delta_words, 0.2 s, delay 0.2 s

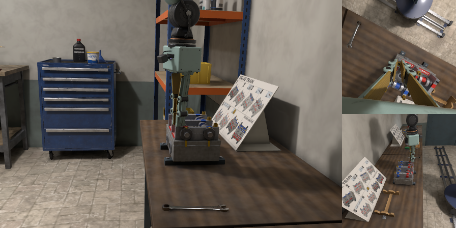R 35 259 1023, 0 100 0, -44 0 90, 12. Base. Camera 427, 1 23 97, 100 -3 0

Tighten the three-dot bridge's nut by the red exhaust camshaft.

R up 1 tipaway 0 open 15
